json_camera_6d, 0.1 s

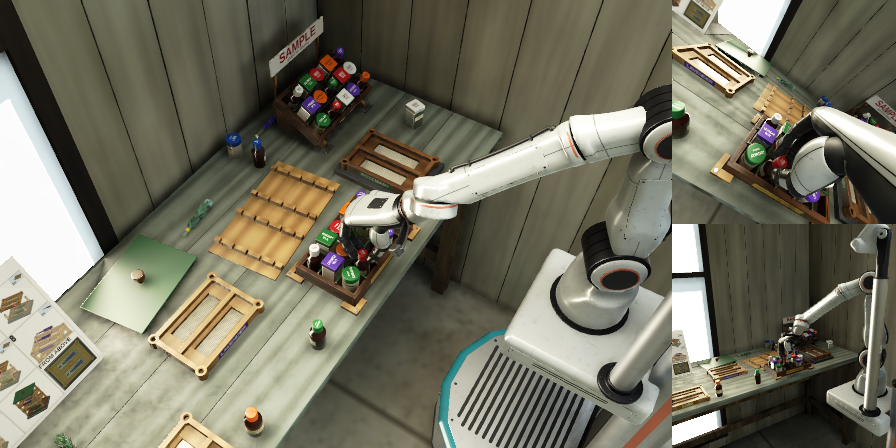R 64 65 1473, -1 62 78, -83 -44 34, 15, tips 21 48 176, 34 86 178, 8 84 178, -15 61 79, -31 59 72. Base. Camera 1288, -1 -62 -78
{"arm": {"position": [0.064, 0.065, 1.473], "rotation": [-0.551, 0.651, -0.522, -0.834, -0.437, 0.337], "gripper": 0.015, "thumb": [0.021, 0.048, 0.176], "index": [0.034, 0.086, 0.178], "middle": [0.008, 0.084, 0.178], "ring": [-0.015, 0.061, 0.079], "little": [-0.031, 0.059, 0.072]}, "base": [0.000, 0.000, 0.000]}

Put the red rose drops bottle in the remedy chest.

{"arm": {"position": [0.064, 0.064, 1.473], "rotation": [-0.551, 0.651, -0.523, -0.835, -0.435, 0.338], "gripper": 0.018, "thumb": [0.021, 0.047, 0.176], "index": [0.034, 0.088, 0.178], "middle": [0.008, 0.085, 0.177], "ring": [-0.015, 0.062, 0.079], "little": [-0.031, 0.059, 0.072]}, "base": [0.000, 0.000, 0.000]}
